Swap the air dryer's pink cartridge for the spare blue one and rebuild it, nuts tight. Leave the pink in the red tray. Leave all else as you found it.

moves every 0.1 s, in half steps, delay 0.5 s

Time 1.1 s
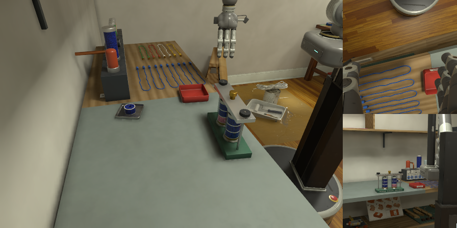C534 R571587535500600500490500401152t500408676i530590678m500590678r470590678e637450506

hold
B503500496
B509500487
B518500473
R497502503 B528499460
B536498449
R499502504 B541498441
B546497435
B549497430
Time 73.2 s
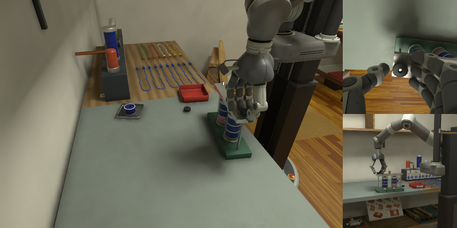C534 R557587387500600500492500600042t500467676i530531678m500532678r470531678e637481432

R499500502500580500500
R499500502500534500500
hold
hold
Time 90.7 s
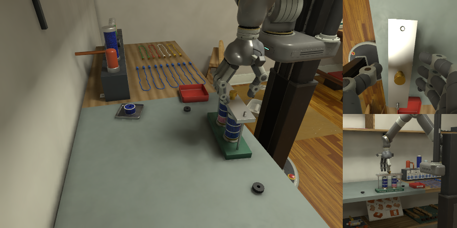C534 R556584409500600499401500489071t500452676i530546678m500546678r470546678e622458455

hold
Rt500506500i500494500m500494500r500494500
R500500500t500512500i500488500m500488500r500488500
Rm500489500r500488500
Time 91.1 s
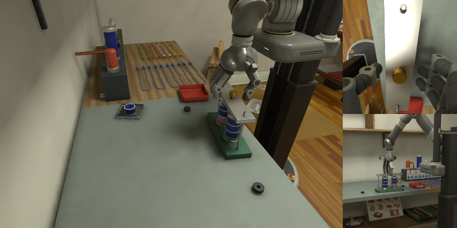C534 R555591414500600500401500489071t500452676i530546678m500546678r470546678e620459453

Rt500505500i500498500m500498500r500498500
Rt500513497i500495499m500495499r500496499
Rt500524494i500490498m500490498r500490498
R500494500t500526492i500487497m500487497r500487497
R500476500t500528492i500484497m500484497r500484497
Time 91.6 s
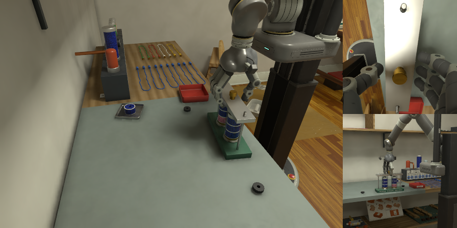C534 R555592414500600500401500489061t500457676i530540678m500541678r470541678e620459453

R498454501i500483497
R498440501
R491438496t500527492
R469460486
R449490472t500526493i500485497m500485497r500485497
R430520457e461548440
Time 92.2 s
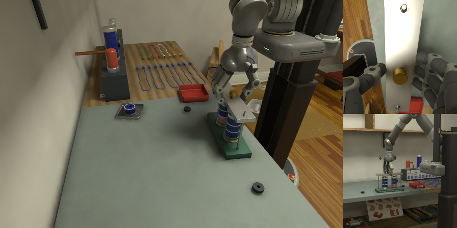C534 R555590414500600500401500489053t500462676i530538678m500538678r470538678e620458454

R421540445e449566427
R422554434
R428562426t500525493m500486497r500486497
R441566419
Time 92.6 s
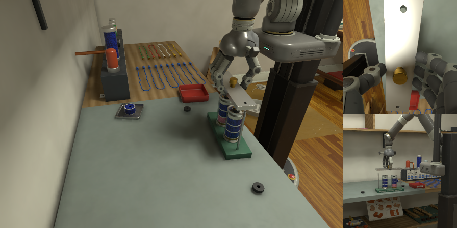C534 R552579412500600500401500489053t500461676i530537678m500538678r470538678e620455458

R452568414
R462574413i500486497
R472584420
R485592438
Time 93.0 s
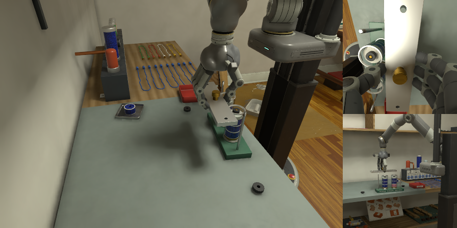C534 R535587401501600501401501489053t500461676i530537678m500537678r470538678e609469443

R493590458e483580474
R496574478
R500554492
R501534498
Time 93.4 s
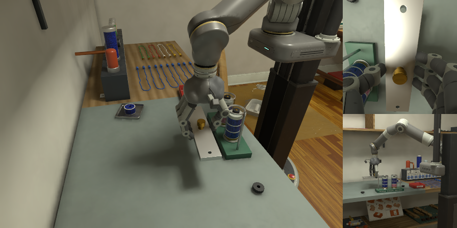C534 R524603382501600501401501489053t500461676i530537678m500537678r470538678e597490431

R500518500
R500504500
hold
hold
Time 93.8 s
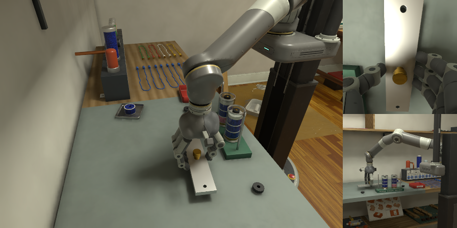C534 R521623372501600501401501489053t500461676i530537678m500537678r470538678e591509425

R501500502t500516496i500491498m500491498r500491498
Rt500504500i500498500m500498500r500498500
Rt500499500i500501500m500501500r500501500
Rt500498500i500503500m500503500r500503500
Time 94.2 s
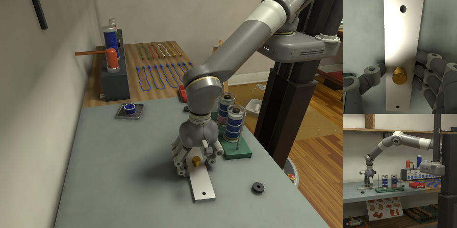C534 R521629372500600500401500489053t500461676i530537678m500537678r470538678e590512424

R500500500t500497500i500504500m500504500r500504500
Rt500495500i500505500m500505500r500505500
Rt500493500i500506500m500506500r500506500
Rt500495500
hold
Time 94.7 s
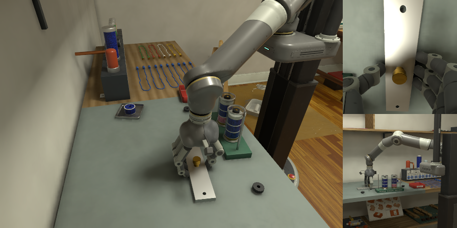C534 R521629372500600500401500489055t500459676i530538678m500538678r470538678e591512424

hold
hold
hold
R501492502
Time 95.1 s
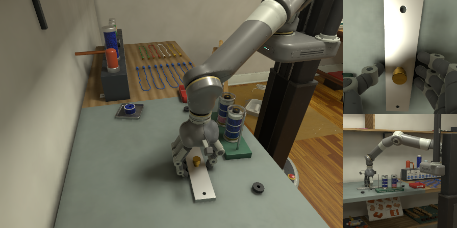C534 R521629372500600500401500489065t500455676i530543678m500543678r470543678e590512424

R501468502
R500440506
R501410520
R507394540
R513394563e535404532
R518406584
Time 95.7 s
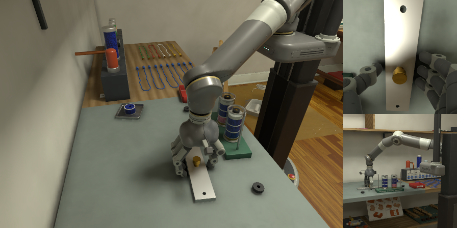C534 R521628372500600500401500489070t500452676i530546678m500546678r470546678e591512424

R528420598
R541434607
R554448610
R568460606
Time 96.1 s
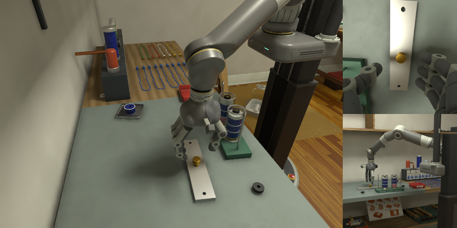C534 R522611377500600500401500489070t500452676i530546678m500546678r470546678e594497428

R578470599e559428567
R584482589
R579502570
R561526550
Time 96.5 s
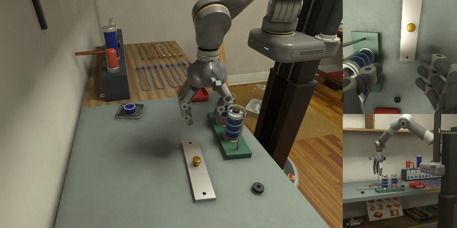C534 R528593397500600499401499489070t500452676i530546678m500546678r470546678e604475440

R534550526
R513568509
R502576501
R501574502
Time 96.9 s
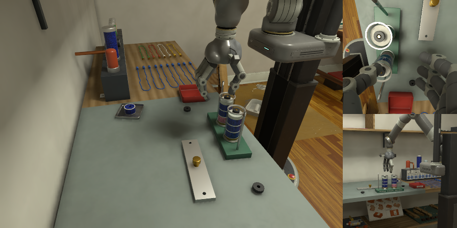C534 R545586418500600499401499489070t500452676i530546678m500546678r470546678e616458455

R501564502e479534462
R501552502
R500538500
R500524500
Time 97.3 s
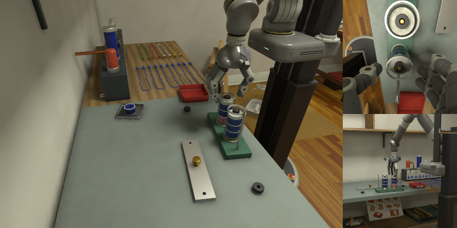C534 R554596425500600500401500489070t500452676i530546678m500546678r470546678e617457456

R500510500
hold
hold
hold
